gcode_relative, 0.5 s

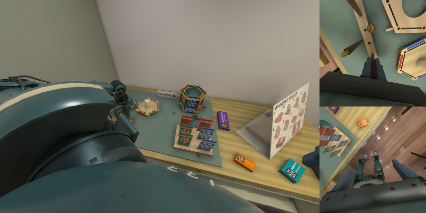R 330 -125 398, 0 0 -100, 0 -100 0, 110. L 227 527 89, 0 0 -100, 99 10 0, 11. Base. Head 48 44. Camera 85 61 594, 48 54 -69, 74 -67 0

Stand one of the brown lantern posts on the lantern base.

T2 G91 G1 X70.8 Y45.6 Z57.1 A0.0 B0.0 C0.0 S0.0
